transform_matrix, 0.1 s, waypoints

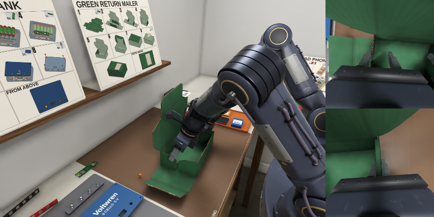R 516 -105 23, 51 4 -86, 9 -100 0, 9. L 495 100 67, 39 3 -92, 8 -100 0, 50. Base. Camera 192 696 593, 46 -77 -45, -86 -52 0
right matrix: 0.855 0.088 0.511 0.516 0.076 -0.996 0.043 -0.105 0.513 0.002 -0.859 0.023; gripper: 0.009
left matrix: 0.919 0.081 0.386 0.495 0.075 -0.997 0.032 0.100 0.388 0.000 -0.922 0.067; gripper: 0.050
base: 0.000 0.000 0.000

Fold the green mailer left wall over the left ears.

right matrix: 0.848 0.072 0.525 0.519 0.060 -0.997 0.038 -0.108 0.526 -0.001 -0.850 0.015; gripper: 0.008
left matrix: 0.889 0.082 0.450 0.501 0.070 -0.997 0.044 0.102 0.452 -0.007 -0.892 0.052; gripper: 0.032
